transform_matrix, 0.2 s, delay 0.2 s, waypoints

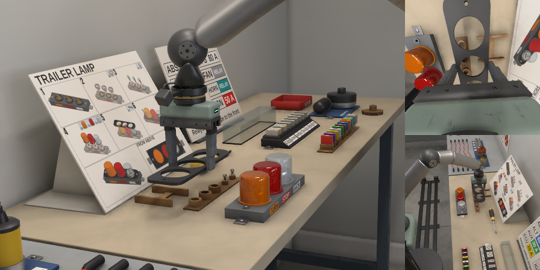R 304 -563 78, 0 -1 -100, 1 -100 1, 73. Camera 1404 18 425, -87 -44 -23, -44 90 -4
matrix: 1.000 0.010 0.000 0.304 0.010 -1.000 -0.006 -0.563 0.000 0.006 -1.000 0.078; gripper: 0.073

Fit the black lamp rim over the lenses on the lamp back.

matrix: 1.000 0.006 -0.002 0.271 0.006 -1.000 0.000 -0.471 -0.002 0.000 -1.000 0.100; gripper: 0.067
